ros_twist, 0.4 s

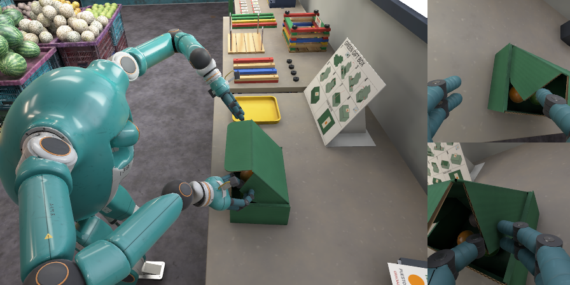R 526 -118 136, 65 57 -51, 41 -82 -39, 4, tips 0 -14 146, 12 7 147, -12 8 147. L 489 203 173, 60 -32 -74, 11 -88 47, 90, tips 0 54 145, 12 -53 147, -12 -53 147. Base. Camera 535 -711 790, -12 77 -63, 99 12 -4

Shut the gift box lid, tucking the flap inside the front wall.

right_twist: {linear: {x: 0.000, y: 0.000, z: 0.000}, angular: {x: 0.00, y: 0.00, z: 0.00}}
right_gripper: {position: 0.000}
right_thumb: {thumb_x: 0.000, thumb_y: 0.000, thumb_z: 0.000}
right_index: {index_x: 0.000, index_y: 0.000, index_z: 0.000}
right_middle: {middle_x: 0.000, middle_y: 0.000, middle_z: 0.000}
left_twist: {linear: {x: 0.018, y: -0.018, z: 0.083}, angular: {x: -0.03, y: 0.48, z: 0.51}}
left_gripper: {position: 0.091}
left_thumb: {thumb_x: 0.000, thumb_y: 0.000, thumb_z: 0.000}
left_index: {index_x: 0.000, index_y: 0.000, index_z: 0.000}
left_middle: {middle_x: 0.000, middle_y: 0.000, middle_z: 0.000}
cmd_vel: {linear: {x: 0.000, y: 0.000}, angular: {z: 0.000}}
